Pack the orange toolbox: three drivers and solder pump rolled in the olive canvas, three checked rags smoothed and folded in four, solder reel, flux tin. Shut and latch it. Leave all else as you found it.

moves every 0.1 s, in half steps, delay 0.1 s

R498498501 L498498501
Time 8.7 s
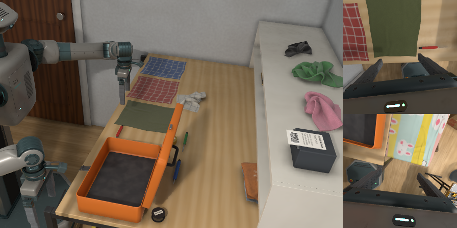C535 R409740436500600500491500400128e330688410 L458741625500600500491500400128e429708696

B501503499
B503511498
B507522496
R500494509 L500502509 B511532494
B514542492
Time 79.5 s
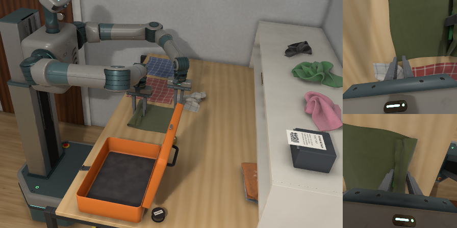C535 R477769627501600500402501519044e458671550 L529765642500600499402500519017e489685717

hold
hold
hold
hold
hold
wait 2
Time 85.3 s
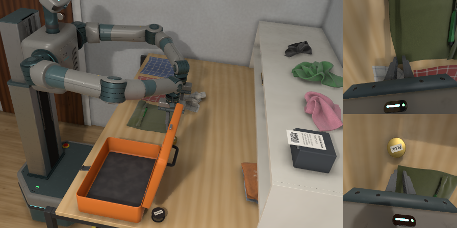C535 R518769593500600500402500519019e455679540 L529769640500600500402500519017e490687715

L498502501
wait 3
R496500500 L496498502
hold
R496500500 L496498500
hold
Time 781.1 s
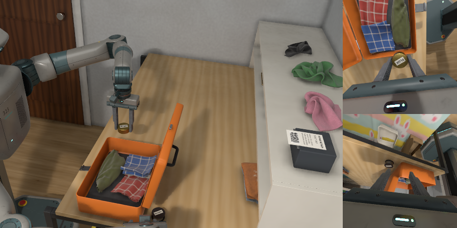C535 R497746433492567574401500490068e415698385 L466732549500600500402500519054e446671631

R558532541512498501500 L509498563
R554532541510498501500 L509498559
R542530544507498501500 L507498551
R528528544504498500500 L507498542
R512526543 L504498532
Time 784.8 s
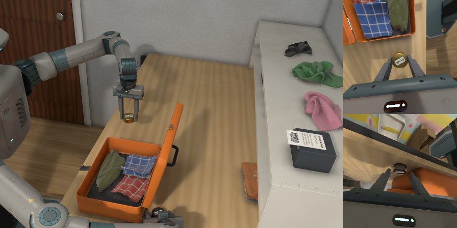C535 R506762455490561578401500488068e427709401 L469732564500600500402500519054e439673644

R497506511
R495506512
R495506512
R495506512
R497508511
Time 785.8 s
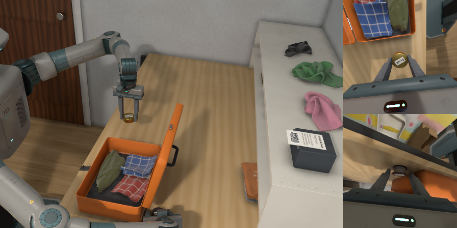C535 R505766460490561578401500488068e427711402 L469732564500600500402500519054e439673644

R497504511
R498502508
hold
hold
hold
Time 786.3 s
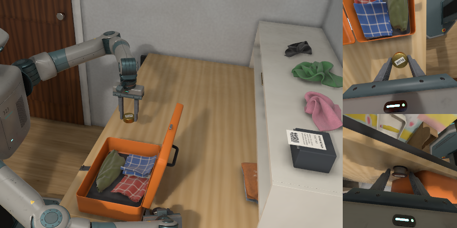C535 R505767462490561578401500488068e427712402 L469732564500600500402500519054e439673644

R497498499500500500495
hold
hold
R496498502500500500495
hold
R496498502500500500495
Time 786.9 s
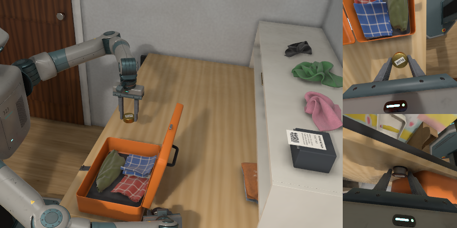C535 R505767462490561578401500488053e427712402 L469732564500600500402500519054e439673644

hold
R497498499500500500495
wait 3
R498498501499500498495
hold
hold
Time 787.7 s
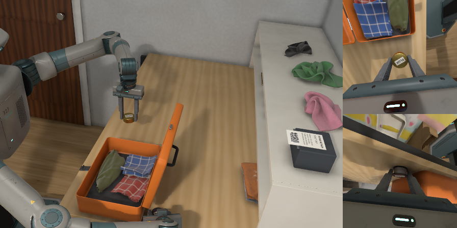C535 R505767462490562578401500488052e427712402 L469732564500600500402500519054e439673644

hold
R499496498500500500504
R497492495
R497486486
R495480478
R495476469502502499500
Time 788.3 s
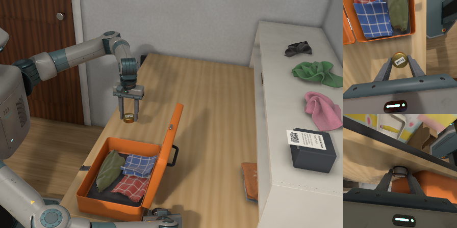C535 R505765459490562578401500488051e427711401 L469732564500600500402500519054e439673644

R494474463
R493474454500504500500
R491474450500504500500
R489474447500506500500
R489474447500506500500
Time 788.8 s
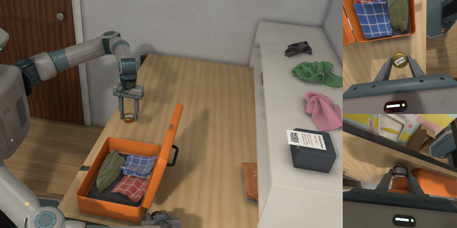C535 R504760450493561579400500491051e424709397 L469732564500600500402500519054e439673644

R489472445500506500500
R489472449500506500500
R483470455498512501500
R474470464496518502500
R461466473496526500500
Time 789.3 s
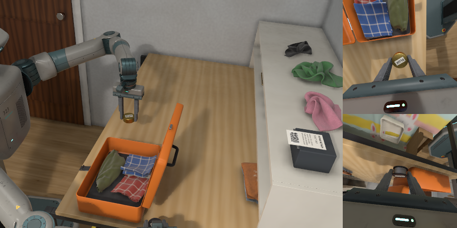C535 R502756440497562579400500497051e417706388 L469732564500600500402500519054e439673644

R450464484494532501500e403474413
R443462492494538501500e395472414
R441462495494540501500e395466423
R440464498494540501500
R441464500495540503500
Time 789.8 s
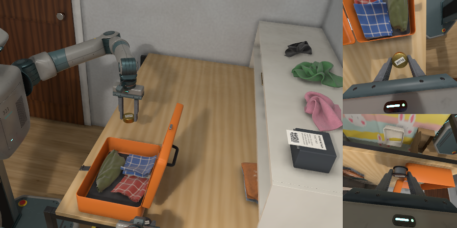C535 R490748436519567572403500526051e394699369 L468732564500600500402500519054e439673644

R446466502493540504500
R452470503493540504500
R462476509495540503500
R470482512496540505500
R476484515497540506500
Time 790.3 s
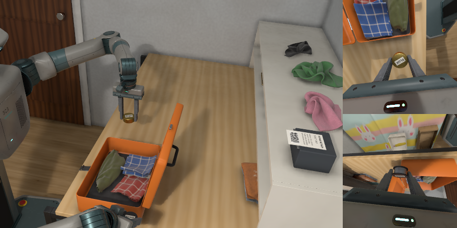C535 R482743437537570561414500552051e378693362 L468732564500600500402500519054e439673644

R479484516497540506500
R480486518497540506500
R479486516496540505500
R479486516494540506500
R482486517495540507500
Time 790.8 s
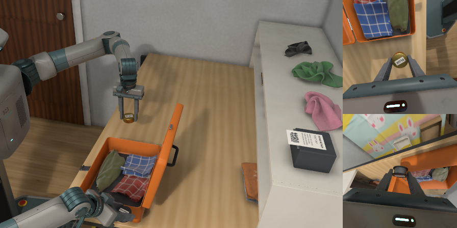C535 R477740440550574545434499575051e374689360 L469732564500600500402500519054e439673644

R482486517495542507500e522486507
R482486517497542506500e528484510
R482488517496542505500
R483488518497542504500 L498496501
R487492523498542501500
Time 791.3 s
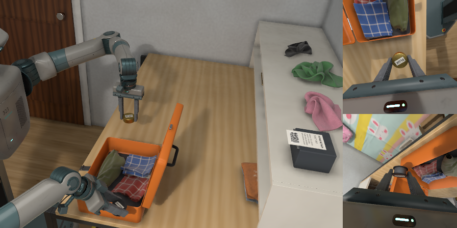C535 R474738443557578526460499592051e380686362 L468732564500600500402500519054e439673644

R489494526499542498500
R491498530498542496500
R494498531500542496500
R494498531499542494500
R494498531499542494500e590496554
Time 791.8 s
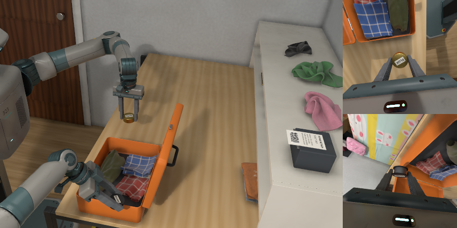C535 R472737449564577504494500600051e394687369 L469732564500600500402500519054e439673644

R492498532499540494500
R494498531500542496500
R494500531500542496500
R494500531499542494500
R494502531499542494500e590490588
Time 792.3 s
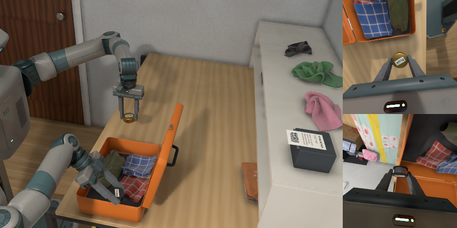C535 R471738455565574485522500598051e414687383 L469732564500600500402500519054e439674644

R493504529497540495500e585478595
R494510526496540493500e579472596
R493518524495540491500e574478599
R494526523493540488500e570484601
R493530522492538489500e564486606
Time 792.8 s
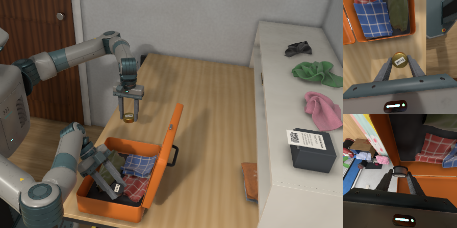C535 R470741462561569462553500585051e431682404 L469732564500600500402500519054e439673644

R495530521492536489500e557476610
R494528519492532489500e548468601
R494520514494526492500e535470581
R495514507497518495500e519480553
R496506502499510498500
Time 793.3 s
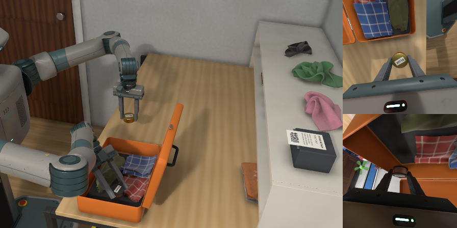C535 R469747465556562445570500571051e441677423 L469732565500600500402500519054e439673644

hold
R497498499
hold
hold
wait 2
R499498498
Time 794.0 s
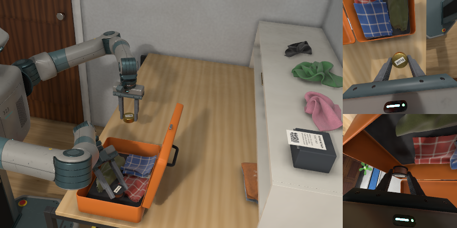C535 R469747465555562444572500569051e441676425 L469732565500600500402500519054e439673644

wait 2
R499502498e500494504
R499508498e501490511
R497518499499500498500e505490513
R497526499e506496515
R496534497e507494521
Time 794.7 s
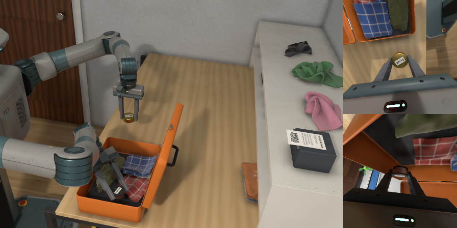C535 R470751465555561443572500569051e442675427 L469732565500600500402500519054e439673644

R496538497e507490526
R497536499e506500520
R497532499e505510513
R499524498
R499516498
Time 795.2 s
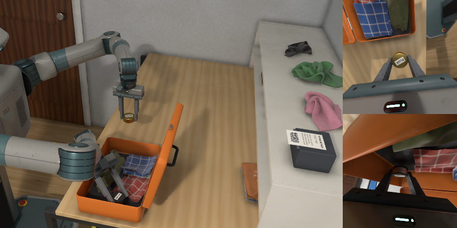C535 R469758465555561443572500569051e443675430 L469732565500600500402500519054e439673644

R497508499
hold
R497500499
hold
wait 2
R497500499
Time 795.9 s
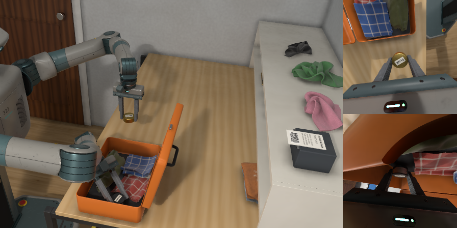C535 R470760465555561443572500569051e443676430 L469732565500600500402500519054e439673644

hold
R497504499
R497506499
R497508499
R497508499
R497508499
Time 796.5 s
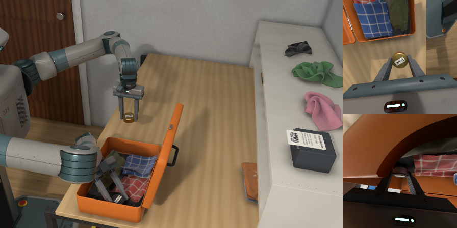C535 R469761465555561443572500569051e444678431 L469732565500600500402500519054e439673644

R498508501500502500500
R498508501
R497508499
R497506499
R497506499
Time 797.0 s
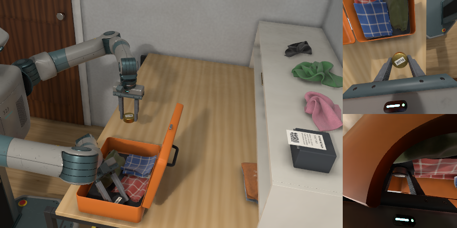C535 R469763465554561443573500569051e444679431 L469732565500600500402500519054e439673644

hold
R497502499
hold
hold
R499502498501500502515
R499502498501500502511
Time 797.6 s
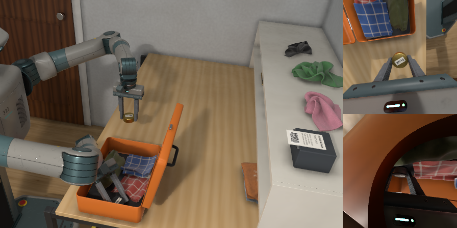C535 R469764465554561443573500569056e444680432 L469732565500600500402500519054e439673644

hold
R497498499500500500500
hold
hold
hold
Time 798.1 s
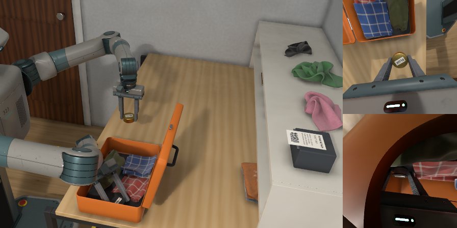C535 R469764465554562443573500569062e444680432 L469732565500600500402500519054e439673644

R497494499
R497490499500498500500
R497480499
R497472499500496500500
R497462499
R497458499503496501500e491462487
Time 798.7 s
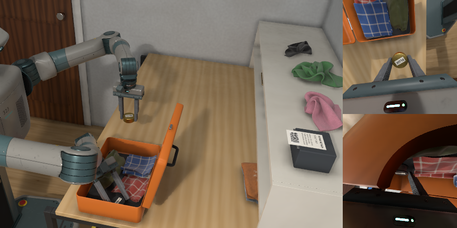C535 R469760465555562444571500570062e443677430 L469732565500600500402500519054e439673644

R497454499
R496454500501496502500
R496454502501496502500
R496454500501496502500
R497458499503496501500e487458489
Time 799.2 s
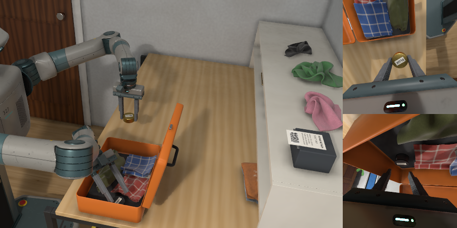C535 R469750466556563446569500572062e441669428 L469732565500600500402500519054e439673644

R497462499e488454499
R498470501e491454505
R498480501e493462508
hold
hold
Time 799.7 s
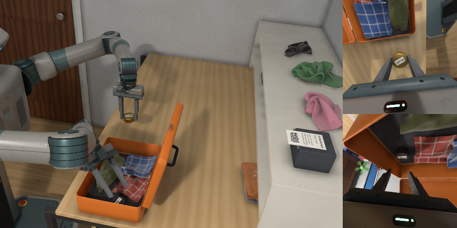C535 R469745466556564447568500573062e439660428 L469732565500600500402500519054e439673644

hold
R498496496501496502493 L498498496
R498492492501490502500 L497498495
R499488485500480504493 L494498489
R499484478501472506500 L494498485
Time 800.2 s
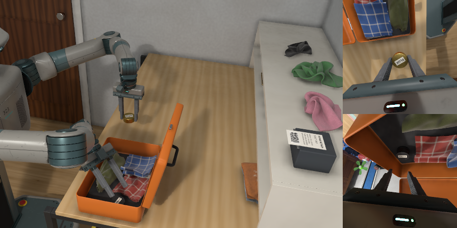C535 R469744465558565451564501577048e437658425 L469732564500600500402500519054e439673643

R501480472503466510493 L492498481
R502480470503464510500e443470406 L494498480
R502478470503460510495e432472398 L493498479
R502476470505460509500e422480392 L493498479
R500476470505460509500e414484390 L492498481
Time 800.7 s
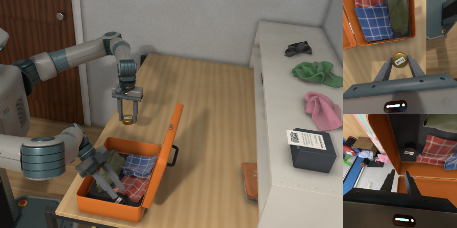C535 R470739458565570471538503592036e425652405 L467732559500600500402500519054e441673640

R501476468505460509500 L492498481
R502476470503458510500e403512391 L493498479
R502476470503458510500e399528393 L493498479
R502478470503458510500e400532402 L493498479
R502476470503460510500e401524417 L494498480501500502500
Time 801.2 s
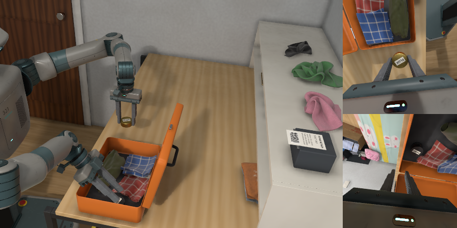C535 R470735452565575491511502599036e404654382 L466732555500600500402500519054e443672637

R503476471504460507500e405522429 L493498479
R504476473504460507500e411530436 L492500477
R507480476505458502500e416542441 L490500469
R511482478506458499500e425546449 L487500459
R515484478508460494500e432544457 L484500449
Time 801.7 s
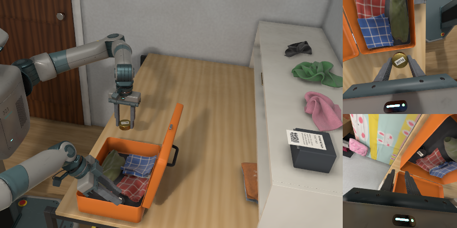C535 R472731446561578515477499597036e384661368 L465733548499600500402499519054e446672631

R518486479508460489500e442540468 L483500443
R519486481509460486500 L483502439
R520486482509460486500 L483502439e523492445
R520486482509462488500e464544479 L483502439
R520486482509462488500e476542485 L483500439
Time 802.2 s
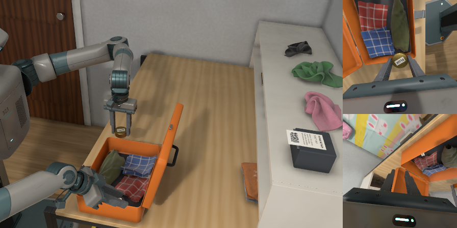C535 R477728441559571539450495586036e372669362 L461733535499600501402499519054e451670620

R520488482509460488500e485536490 L483500439
R521486484509460486500e492526493 L483500439
R521486484509460486500e503528496 L481502440
R521486484509460486500e511530499 L481502440
R520486482509460486500e522526504 L483502439
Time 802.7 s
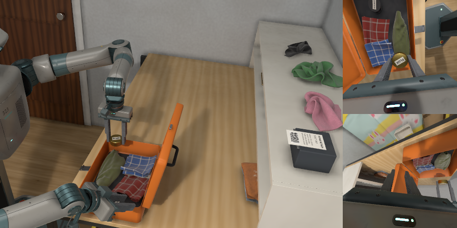C535 R482726437551562560426496567036e370676360 L458734521499600501402499519054e455669607

R521486484510462485500 L483502439
R520486487511462487500 L483500439
R518486488513466491500 L481500440
R519486490519472497500 L482504437
R519488492523478506500 L481508435
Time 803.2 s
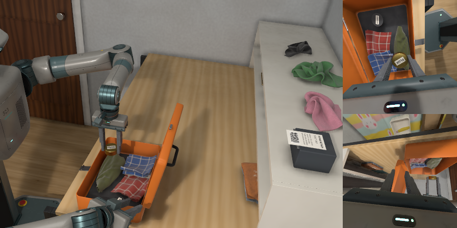C535 R486724433538553575412496547036e377682362 L455735508499600501402499519054e457669593

R520488496529486512500 L482510433
R520488499532490517500 L481512431
R520490499534494520500 L481512431e501504427
R518490499535494522500 L480512429e499502426
R520490499535494522500 L481512431
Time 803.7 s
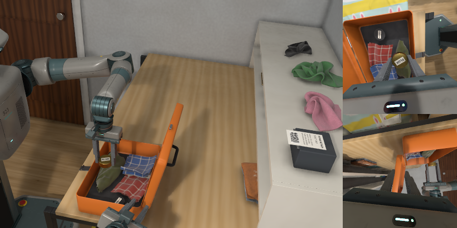C535 R491722432524536590411472535036e389687366 L451738491499600501402499519054e458670577

R520490499533494523500 L481512431
R520490499533496523500 L481512431
R518490499533496523500 L481512431
R516492500532496521500 L481512435
R516492500529496521500 L482510441
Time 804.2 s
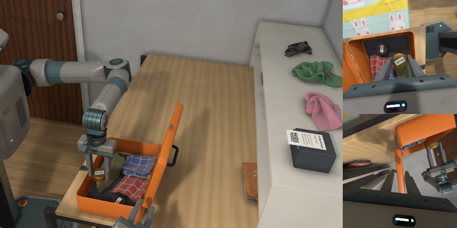C535 R495720431517518597416451523036e400694372 L447741477499600501402499519054e456672562

R512494501524496515500 L485506456
R508494502516496509500 L491504471
L494500485
R499494503504500503500
hold
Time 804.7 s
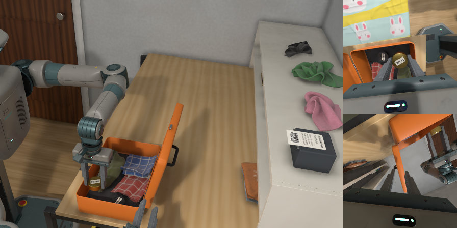C535 R497720431514507599420442515036e405698376 L446742470499600500402499519054e455673555

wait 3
R497498504
R497498504 L497498504
L498498505
hold
hold
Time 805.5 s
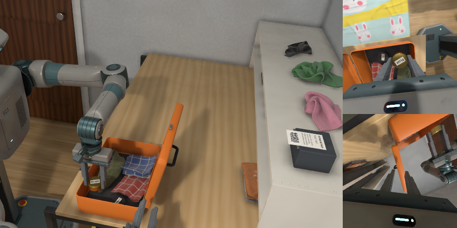C535 R497720431514507599420442515036e405698376 L446742471499600500402499519054e455673555

hold
L498502501
L498508501
L496520502
L496530502
L496540502499502498500e502522495
